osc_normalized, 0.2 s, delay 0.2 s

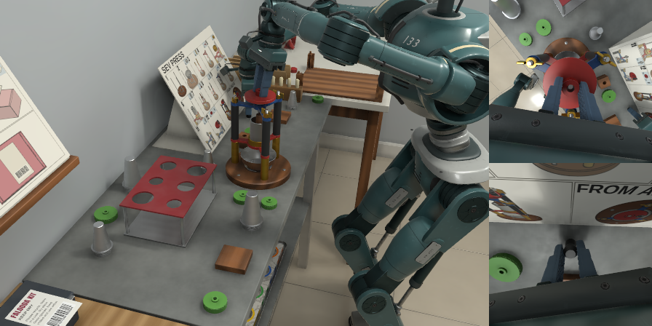R 480 -365 29, 0 0 -100, -9 -100 0, 20. L 474 -16 255, 17 7 -98, 41 -91 1, 25. Base. Camera 598 1271 828, -5 -85 -53, -100 6 1

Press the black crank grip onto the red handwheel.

[0.000, 0.000, 0.000, 0.000, 0.000, 0.000, 0.81, 0.000, 0.000, 0.003, -0.002, 0.006, -0.002, 0.56, 0.000, 0.000, 0.000]
